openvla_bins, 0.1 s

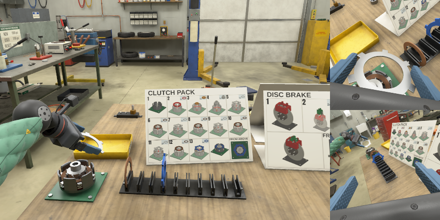R 547 -10 692, -90 9 43, 41 -19 89, 110. L -242 93 831, 42 36 83, 63 55 -56, 102. Base. Camera 1359, -1 -94 -35

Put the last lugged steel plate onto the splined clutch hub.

128 128 128 128 128 128 255 118 131 131 130 131 115 214 128 128 128
